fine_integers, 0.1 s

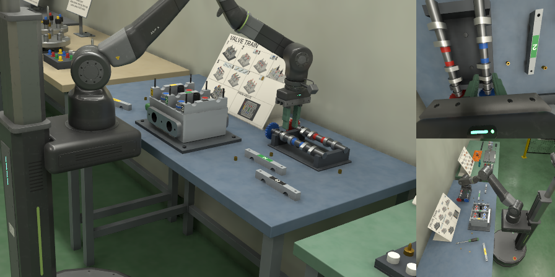R 604 -328 95, 0 0 -100, -100 2 0, 30. Base. Camera -646 -1530 695, 57 74 -36, 81 -59 5
60410,-32752,9508,-21921,22467,35,2984,0,0,0

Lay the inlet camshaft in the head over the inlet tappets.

60400,-32739,8813,-21919,22467,41,2984,12,20,-2
